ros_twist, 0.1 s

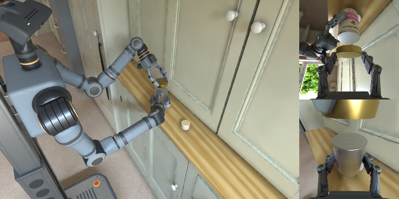R 609 -13 67, 62 74 -26, 77 -64 0, 71. L 607 -11 184, 24 -66 -71, 94 34 0, 72. Camera 74 -764 838, 40 65 -65, 85 -52 0

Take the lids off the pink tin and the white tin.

right_twist: {linear: {x: -0.001, y: -0.068, z: 0.027}, angular: {x: 0.00, y: 0.01, z: -0.04}}
right_gripper: {position: 0.060}
left_twist: {linear: {x: 0.000, y: 0.024, z: -0.001}, angular: {x: 0.00, y: 0.00, z: 0.00}}
left_gripper: {position: 0.061}
